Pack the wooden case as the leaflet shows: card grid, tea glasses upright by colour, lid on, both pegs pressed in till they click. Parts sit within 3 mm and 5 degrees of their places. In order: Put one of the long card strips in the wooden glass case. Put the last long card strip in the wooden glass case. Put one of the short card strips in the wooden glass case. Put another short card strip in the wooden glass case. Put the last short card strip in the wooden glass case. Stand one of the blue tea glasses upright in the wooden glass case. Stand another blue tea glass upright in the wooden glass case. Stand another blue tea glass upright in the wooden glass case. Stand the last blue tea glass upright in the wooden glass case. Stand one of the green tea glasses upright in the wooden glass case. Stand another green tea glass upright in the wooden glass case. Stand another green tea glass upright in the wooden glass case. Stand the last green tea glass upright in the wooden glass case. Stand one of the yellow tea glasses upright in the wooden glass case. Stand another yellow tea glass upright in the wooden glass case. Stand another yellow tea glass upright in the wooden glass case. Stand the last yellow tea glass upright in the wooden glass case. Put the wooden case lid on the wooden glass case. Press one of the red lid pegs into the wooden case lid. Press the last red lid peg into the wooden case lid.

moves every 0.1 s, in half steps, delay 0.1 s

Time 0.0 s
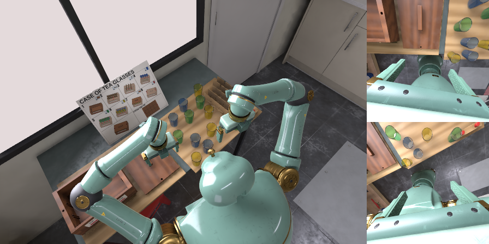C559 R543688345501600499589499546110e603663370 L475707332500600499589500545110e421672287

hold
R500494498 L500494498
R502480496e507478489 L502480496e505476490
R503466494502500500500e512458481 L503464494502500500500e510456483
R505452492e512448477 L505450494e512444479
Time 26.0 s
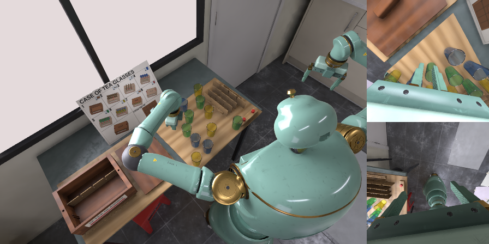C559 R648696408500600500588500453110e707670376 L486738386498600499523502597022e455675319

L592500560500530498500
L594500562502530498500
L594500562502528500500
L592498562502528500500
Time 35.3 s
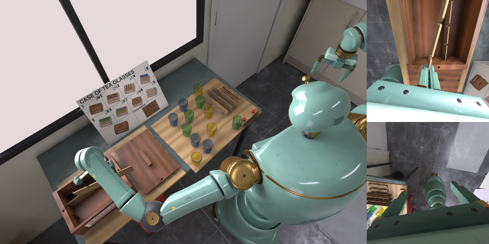C559 R662696419500600500588500453110e721670387 L416728319500600500458500591002e470691275

L448514456
L469514473
L487512489
L496508496
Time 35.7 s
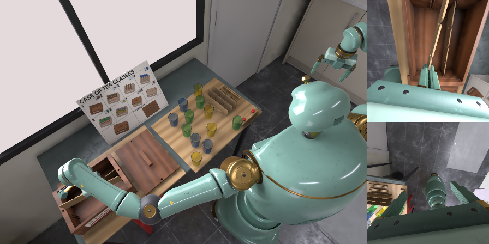C559 R662696419500600500588500453110e721670387 L403731308500600499455501589002e468688279

hold
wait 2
L500500500
L500502500
hold
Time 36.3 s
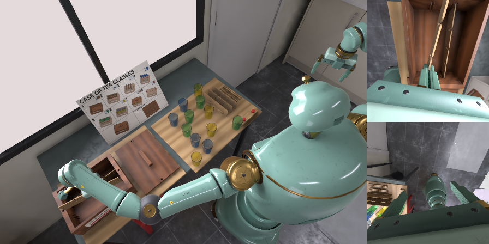C559 R662696419500600500588500453110e720670388 L402732307499600499455501589002e468689279

hold
hold
L500510502
L498518502502498498500
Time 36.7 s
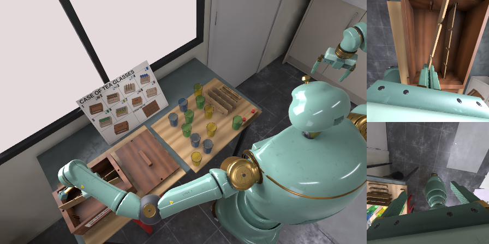C559 R662696419500600500588500453110e720670388 L402733308499600499455501589002e468689279

L498522502502494500500
L498522502500490500500
L498522504500482500500
L497522506500474500500
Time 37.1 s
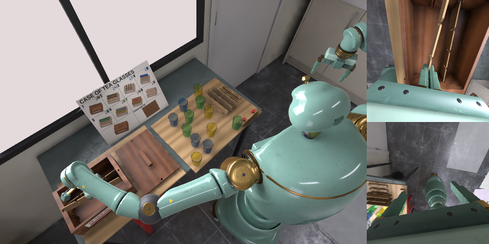C559 R662696419500600500588500453110e720670388 L402738308500600499450501586002e468689279

L497524506500478500500
L498524504500486500500
L500528502
L500536500e500510500
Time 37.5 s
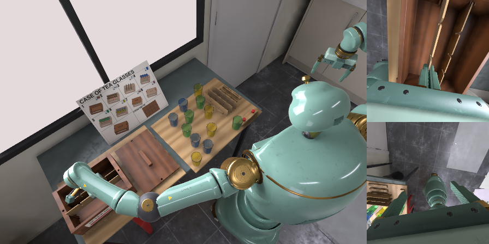C559 R662696419500600500588500453110e720670388 L401744309500600498438501578002e468688281

L500548500
L500556500
L500548500
L500536500
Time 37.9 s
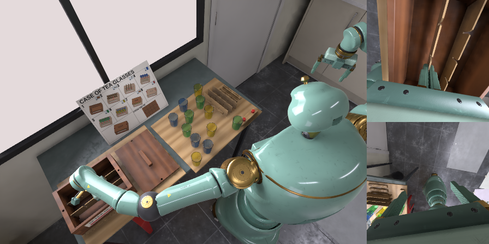C559 R662696419500600500588500453110e720671388 L401755309500600498438501579002e468690281

L500518500
L500506500
hold
hold
L500500500502498500520
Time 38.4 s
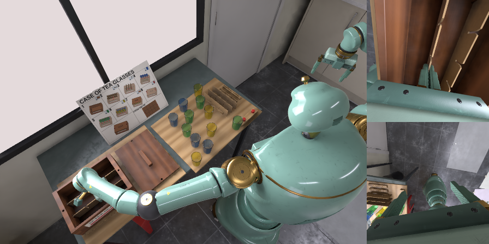C559 R662696419500600500588500453110e720671388 L401758309500600499438501579002e467690282

hold
L500498498500500500500
hold
L500486500
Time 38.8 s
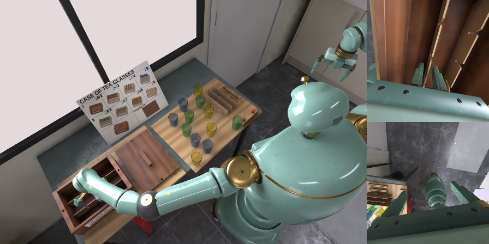C559 R662696419500600500588500453110e720671388 L401758309499600499438500578022e467690282

L500462500
L508436505
L519418514
L537422530500502500500
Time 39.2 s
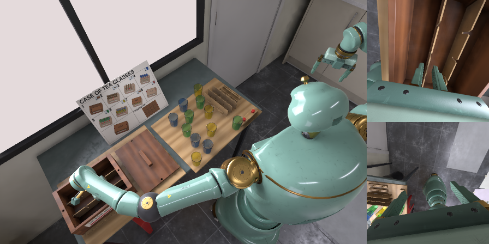C559 R662696419500600500588500453110e720671388 L401753310499600499438500578022e468690280

L559448549500504498500
Re502500500 L576472564498508498500e508510481
L583486571498514498500e505510490
L583494573500520498500
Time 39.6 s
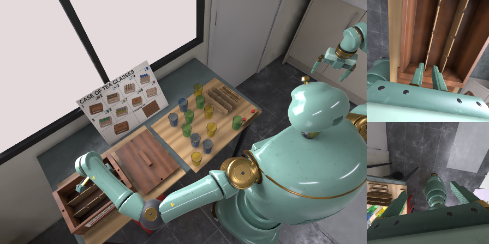C559 R662696419500600500588500453110e720671388 L411739318499600499439500579022e470691275

L585500571500524498500
L585500573500526498500
L585498573500526498500
L585500571500528498500
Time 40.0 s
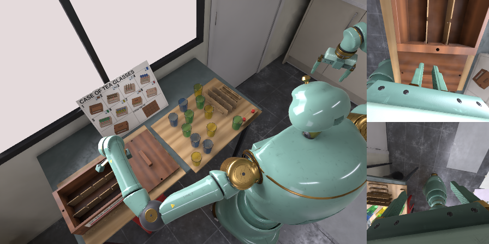C559 R662696419500600500588500453110e720670388 L431738336498600499454500589022e470691275

L585500571500528498500
L585500573500528498500
L585500573500528498500
L585500573500528498500
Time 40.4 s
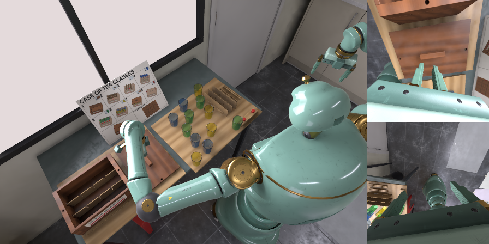C559 R662696419500600500588500453110e720670388 L449738352498600499474501596022e467687282

L585500571500528498500
L585500571500528498500e489474569
Re500496498 L585500571500528498500e492470576
L585498571500528498500e496474580
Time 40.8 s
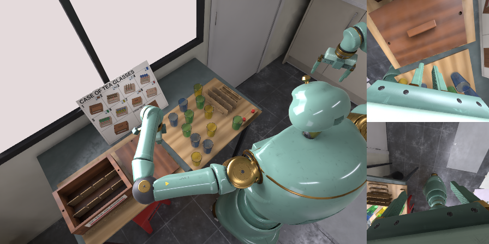C559 R662696419500600500588500453110e720670388 L464738366498600499492501600022e464683296

L583498571500528498500e501476585
L583500573500530498500e508476591
L585498571502530498500
L585498571502528498500
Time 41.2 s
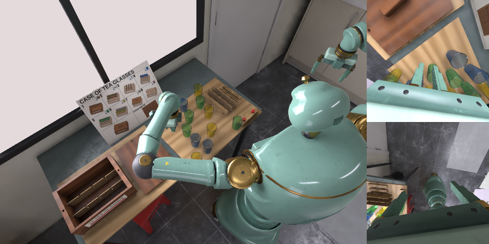C559 R662696419500600500588500453110e720670388 L484738384499600498516502599022e465677315

L583500571500526500500
L583500571500528500500
L585500571502528498500
L583500571502528498500
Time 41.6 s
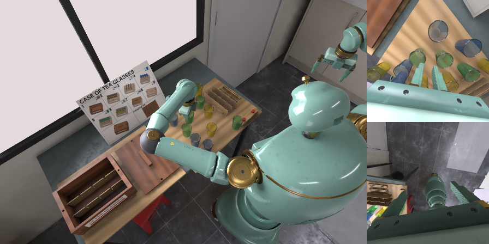C559 R662696419500600500588500453110e720670388 L502738399498600499536502593022e470674336

L583500571500528498500
L583498573500528500500
L583498571502528500500
L583500571502528498500
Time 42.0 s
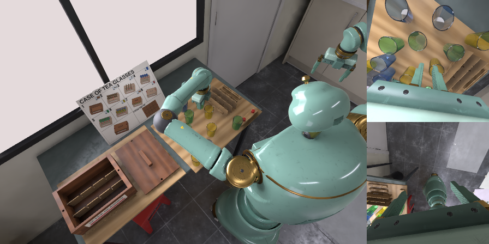C559 R662696419500600500588500453110e720670388 L520737416499600498555502583022e482673355

L583500571502526498500
L583502571502524500500
L583506571502520500500
L579516569502514500500
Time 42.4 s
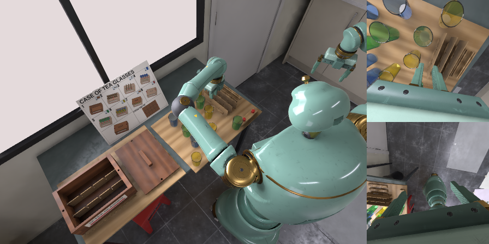C559 R662696419500600500588500453110e720670388 L538738431499600499570501571022e499675371

L574528564502508500500
L559540551502504498500
L535546530
L513538513
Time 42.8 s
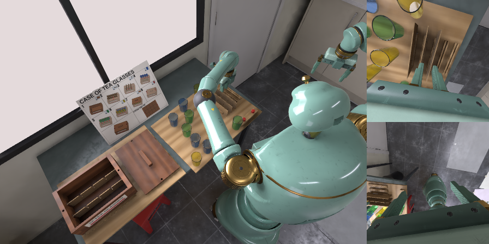C559 R662697419500600500588500453110e720670388 L554743445499600499575502566022e520682381

L502522504
L500510502
L500506500
hold
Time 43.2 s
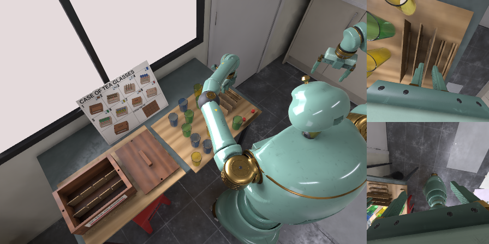C559 R662696419500600500588500453110e720670388 L556749447500600499575501566022e524686382

hold
L500500498
hold
hold
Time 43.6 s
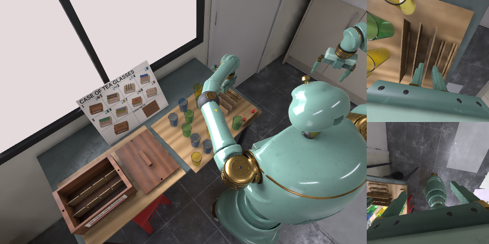C559 R662696419500600500588500453110e720670388 L556750447500600500575500566022e523686382

hold
L500516498500500502500
L500534498
L500542498500502500500
L500538498
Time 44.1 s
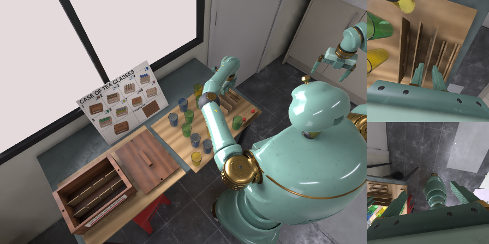C559 R662696419500600500588500453110e720670388 L556752446499600499575501566022e524688382

L500530498
L500522498
L500512498
L500502500
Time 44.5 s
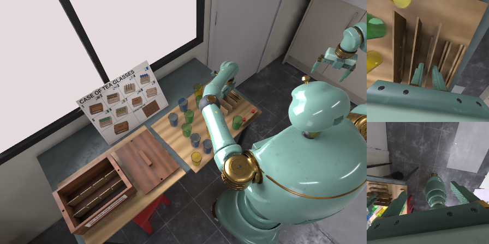C559 R662696419500600500588500453110e720670388 L556761446499600499576501565022e525693382

hold
hold
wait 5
L500500500500500500478
hold
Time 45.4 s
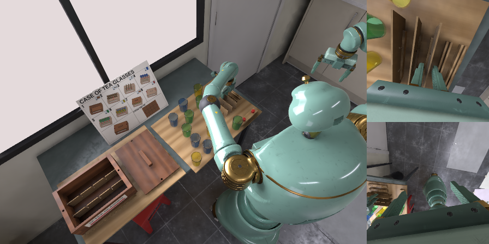C559 R662696419500600500588500453110e720670388 L556761446499600500576501565022e525693382

L502498498
hold
L500490498
L500474500
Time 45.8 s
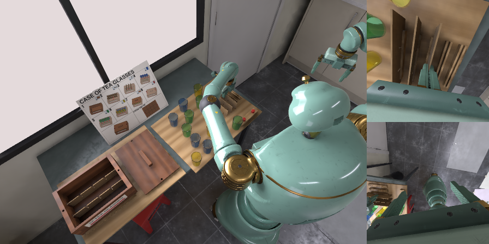C559 R662697419500600500588500453110e720670388 L556761446499600499576501565002e525693382

L500450500
L500426498
L495410493
L485400486e477436491
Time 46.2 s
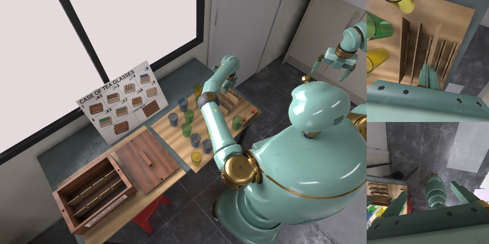C559 R662697419500600500588500453110e720670388 L556748446499600500576501565002e523687382

L469406473
L445424454
L426450440498498500500
L416474435
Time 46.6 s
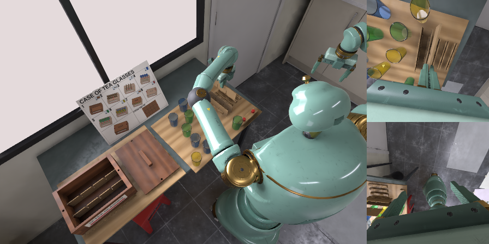C559 R662697419500600500588500453110e720670388 L549732441499600500576501565002e513674378

L415490431498498500500
L413498428498496500500
L413500428
L411500428498496500500
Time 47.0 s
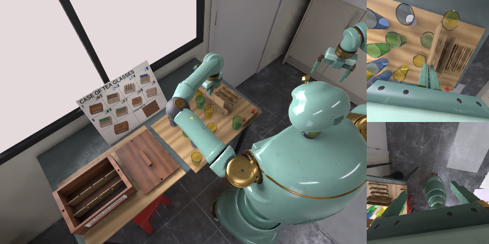C559 R662697419500600500588500453110e720670388 L529728424499600501574500567002e492671364

L411502428
L413502428498496500500
L413502430
L411502430498496502500
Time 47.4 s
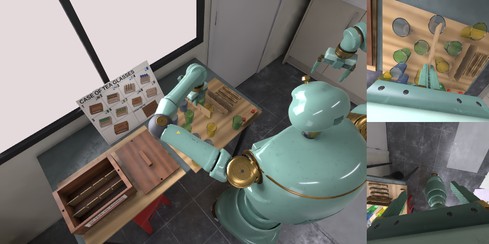C559 R662696419500600500588500453110e720670388 L512728411499600501573500568002e477672347

L411502428498496502500
L413500428498496500500
L411500428498496500500
L411502430498496500500
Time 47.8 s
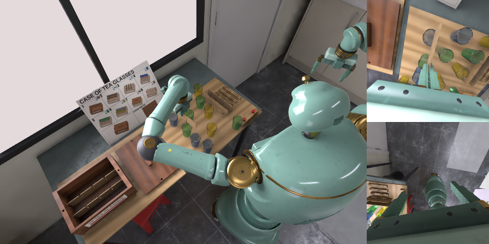C559 R662696419500600500588500453110e720670388 L493728396499600500571500570002e467674327

L411502430498496502500
L411502428498496502500
L413502428
L413500428498496500500
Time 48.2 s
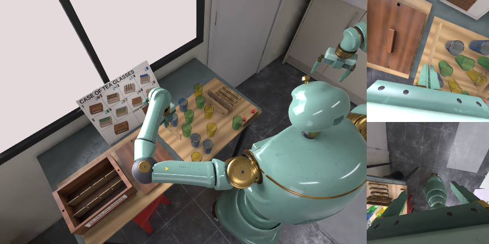C559 R662696419500600500588500453110e720670388 L472728379499600500569501572002e464679309

L413500430
L411502428500496502500
L411502428500496502500
L411500428498496500500
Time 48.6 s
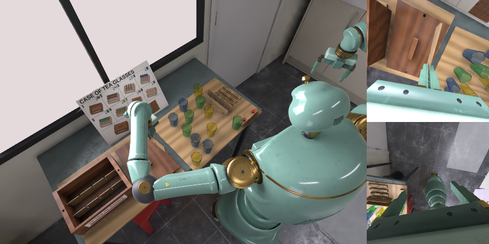C559 R662696419500600500588500453110e720670388 L453728363500600500567500574002e465683294

L411502430498496502500
L413502430500496502500
L413500428500496502500
L413500428498496502500
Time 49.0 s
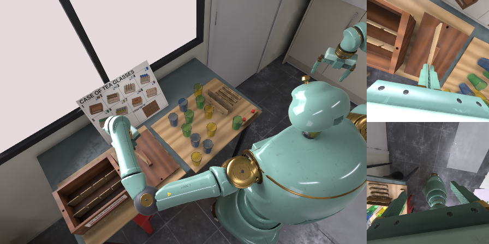C559 R662696419500600500588500453110e720670388 L436728350500600500565500576002e466685285

L411500430498496502500
L413502430
L415504431500498502500
L415506431
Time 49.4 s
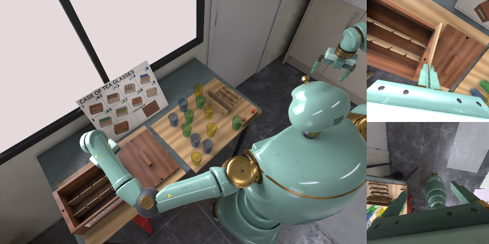C559 R662696419500600500588500453110e720670388 L415728333500600499563500577002e467685284

L430512442
L452520463
L474520481
hold
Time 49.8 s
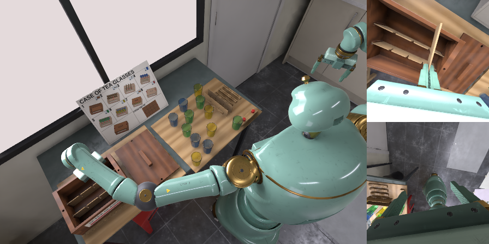C559 R662696419500600500588500453110e720670388 L402731323500600499563500578002e466685288

hold
hold
B499502500
B497509500
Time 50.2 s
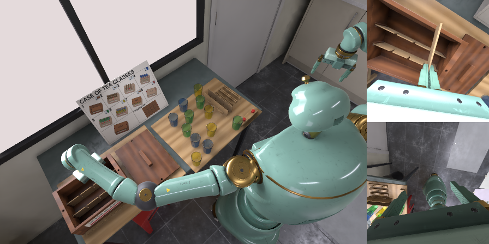C559 R662696419500600500588500453110e720670388 L401732322499600499563501578002e466685289

B494518500
B490526500
B488532500
L498500496 B487535500
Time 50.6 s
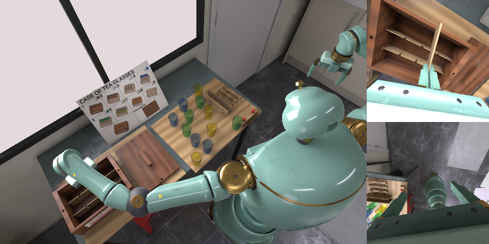C559 R654696413500600500588500453110e714670383 L394732316500600499563501578002e459685284

B486536501
B487534501
B490529500
B492522500
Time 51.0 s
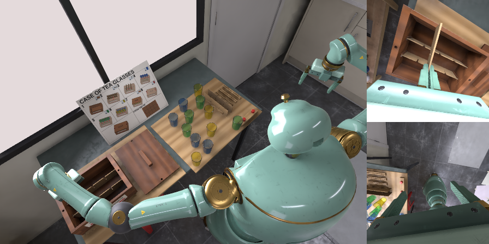C559 R641696402500600500588500453110e702670372 L381732305500600499563501578002e447685273

B495513500
hold
hold
hold
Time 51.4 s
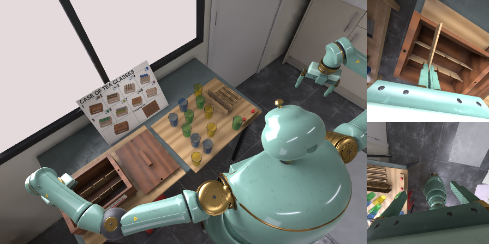C559 R638696399500600500588500453110e697670368 L378732302500600499563501578002e442685269

hold
hold
hold
hold
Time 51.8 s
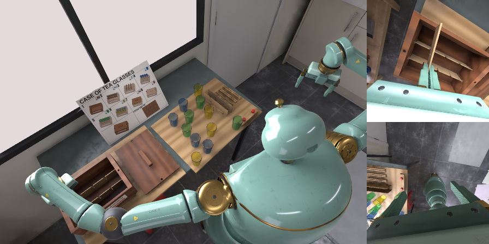C559 R638696399500600500588500453110e697670368 L378732302500600499563501578002e442685269

hold
hold
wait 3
L498510496
L497522492
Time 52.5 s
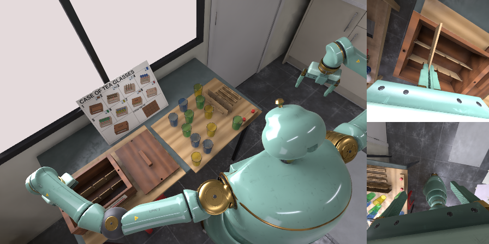C559 R638696400500600500588500453110e697670368 L378732302500600499563501578002e442685269

L497524492500502500500
L498522496500510500500
L500522500500522500500
L502524500500530500500
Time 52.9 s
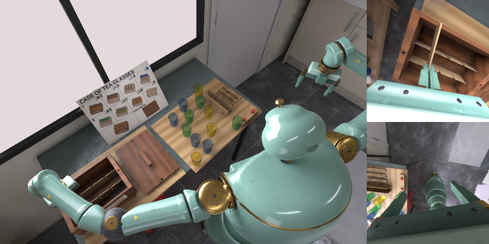C559 R638696400500600500588500453110e697670368 L377737301500600499564501577002e442685269

L500524500500526500500
L500524498500516500500
L500528500
L500536500
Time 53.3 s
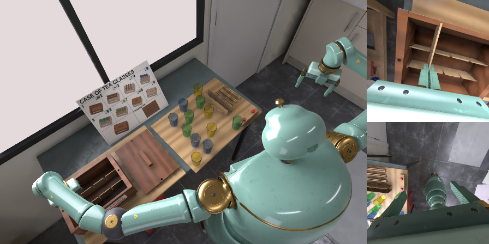C559 R638696400500600500588500453110e697670368 L377743301500600499578501563002e442686269

L500546500
L500554500
L500550500
L500538500
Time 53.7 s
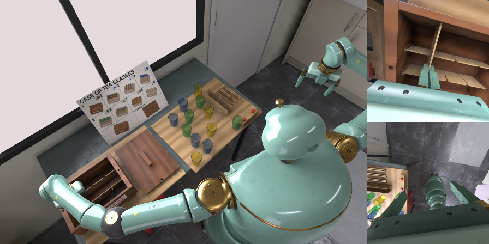C559 R638696400500600500588500453110e697670368 L377753301500600498578501562002e442688270

L500520500502500502500
hold
hold
hold
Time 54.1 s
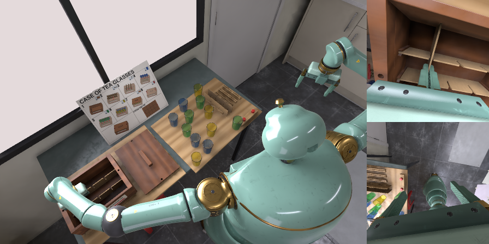C559 R638696400500600500588500453110e697670368 L377758301499600499578501562002e442688271

hold
L500500500500500500520
hold
hold
hold
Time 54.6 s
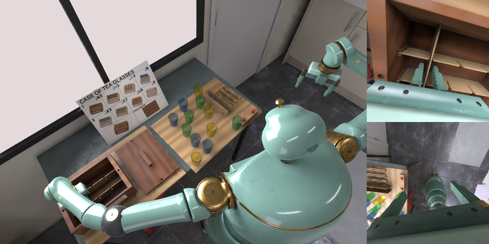C559 R638696400500600500588500453110e697670368 L377759301500600499578501562022e442689271

L500494500
L500474500
L504450500
L513428507
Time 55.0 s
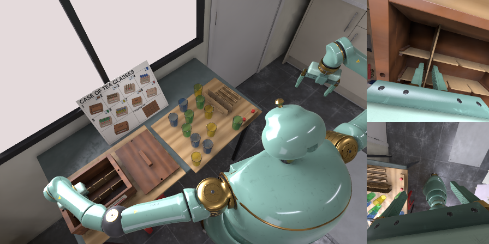C559 R638696400500600500588500453110e697670368 L377756301500600499578501562022e442688270

L526418519
L548434537
L571460554
L582480563
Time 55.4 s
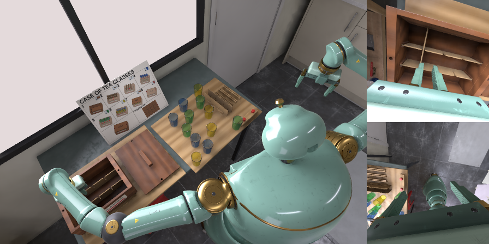C559 R638696399500600500588500453110e697670368 L383741306499600499578502562022e443686264

L586492565
L585498567
L585500567
L586500565
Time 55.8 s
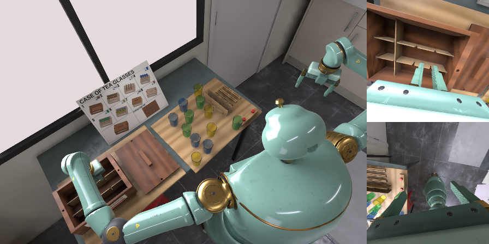C559 R638696400500600500588500453110e697670368 L401738320498600499578502562022e444686261

L588500566
L587500568
L587500568500498496500
L585500567
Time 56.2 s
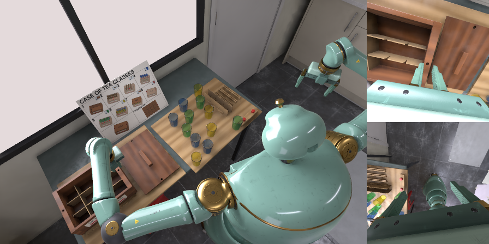C559 R638696400500600500588500453110e697670368 L417738333498600499578502562022e443686266

L587500568e489494551
L588500566e490492557
L586500565e493492564
L584500565e497494570
